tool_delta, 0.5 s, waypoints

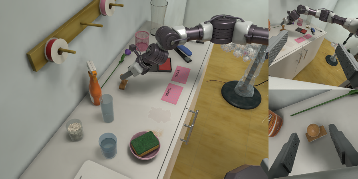R -37 754 827, -57 75 32, 49 0 87, 63. L 323 439 220, -14 13 98, 99 -6 15, 104. Camera 846, 0 72 69, 100 0 0

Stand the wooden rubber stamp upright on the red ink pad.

R493497551500501500463 L501501500500500500500
